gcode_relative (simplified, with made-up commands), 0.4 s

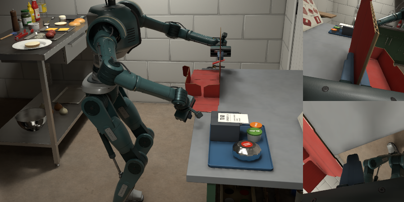R 429 -299 -16, 14 67 -73, -36 -65 -67, 0. L 566 106 132, -2 -100 -6, -100 2 -2, 2. Base. Camera 532 -1845 757, -16 90 -41, 99 16 -4

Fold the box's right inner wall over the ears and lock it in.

T1 G91 G1 X11.7 Y22.0 Z72.7 A-2.5 B-6.6 C6.1 S15.0
T2 G91 G1 X0.0 Y0.0 Z0.0 A0.0 B0.0 C0.0 S0.0
